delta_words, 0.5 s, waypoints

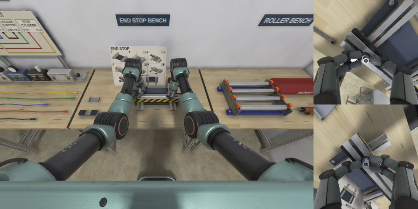R 107 605 504, 0 100 0, -53 0 -85, 16, tips 0 -17 130, 12 16 131, -12 16 131. L -114 606 504, 0 100 1, 75 -1 66, 16, tips 0 17 130, 12 -16 131, -12 -16 131. Base. Head 0 54. Camera 1572, 0 81 58, 100 0 0

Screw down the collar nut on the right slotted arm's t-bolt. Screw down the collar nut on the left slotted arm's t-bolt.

R right 0 cw 1 close 10t500505500i500494500m500495500 L near 1 cw 1 close 11t500494500i500505500m500505500 B500500500 E499500
